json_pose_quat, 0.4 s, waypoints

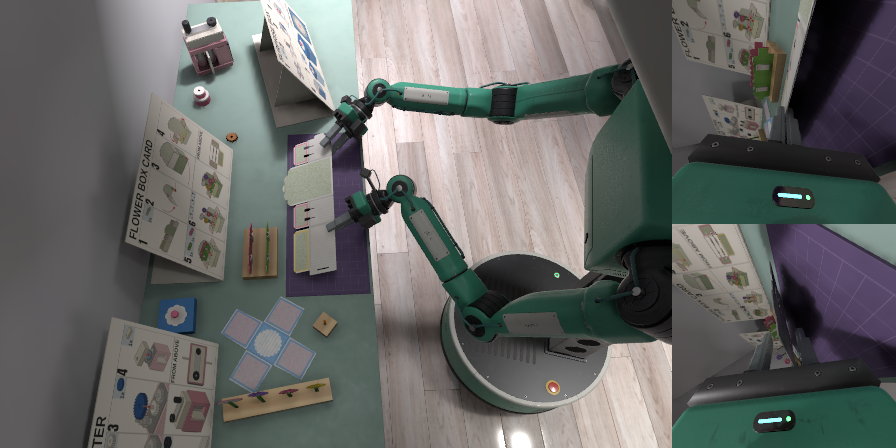R 774 -181 863, 52 78 -35, -42 -12 -90, 34. L 702 68 861, 77 50 -40, -40 -12 -91, 0. Base. Camera 535 608 1989, 13 -44 -89, -97 -23 -2
{"right": {"position": [0.774, -0.181, 0.863], "rotation": [0.566, -0.744, 0.344, -0.085], "gripper": 0.034}, "left": {"position": [0.702, 0.068, 0.861], "rotation": [0.495, -0.712, 0.440, -0.232], "gripper": 0.000}, "base": [0.000, 0.000, 0.000]}

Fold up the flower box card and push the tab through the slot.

{"right": {"position": [0.774, -0.180, 0.863], "rotation": [0.565, -0.744, 0.345, -0.085], "gripper": 0.000}, "left": {"position": [0.702, 0.069, 0.862], "rotation": [0.497, -0.711, 0.439, -0.233]}}
